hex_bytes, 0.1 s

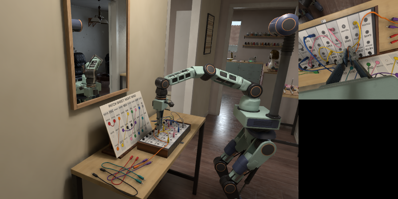R 82 529 1238, -1 100 1, -46 0 -89, 5. Base. Camera 1450, 1 28 96, 100 -3 0

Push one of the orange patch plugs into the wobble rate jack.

7F380980D800800800FFF800800800
